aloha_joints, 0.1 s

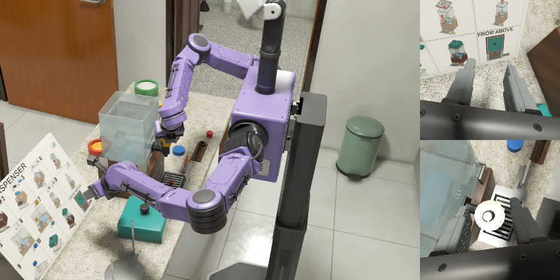R joints 114 -11 79 92 52 134 109, 367 65 229, 26 -48 -84, -88 -47 0, 54. L joints 143 86 23 121 65 38 6, 532 315 157, 64 -30 -71, -42 -91 1, 40. Torso joints 817. Base. Camera -56 1389 1206, 16 -80 -57, -97 -23 5
[2.500, 1.496, 0.409, 2.116, 1.133, 0.659, 0.110, 0.43, 1.981, -0.190, 1.383, 1.603, 0.905, 2.346, 1.907, 0.57, 0.817, 0.000, 0.000, 0.000]

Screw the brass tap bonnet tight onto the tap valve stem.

[2.500, 1.493, 0.409, 2.116, 1.132, 0.658, 0.115, 0.43, 2.002, -0.069, 1.415, 1.870, 0.829, 2.116, 1.685, 0.58, 0.817, 0.000, 0.000, 0.000]
